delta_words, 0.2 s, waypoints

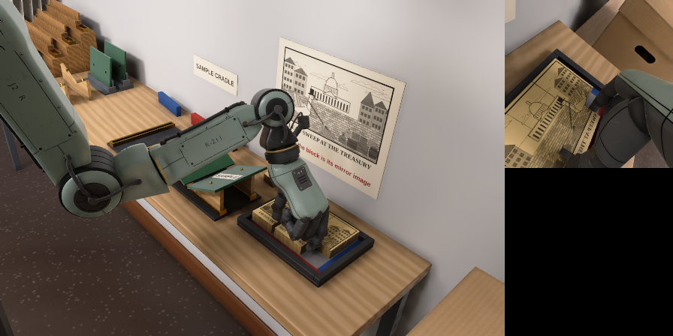R 114 603 698, -14 98 15, 65 20 -73, 52, tips 19 7 149, 19 105 150, 8 53 89, -13 48 80. Base. Camera 646, 3 55 84, 100 -5 0

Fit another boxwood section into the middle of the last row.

R left 6 away 7 tipaway 0 open 1t500501500i500500500m500500499r500500499 B500500500
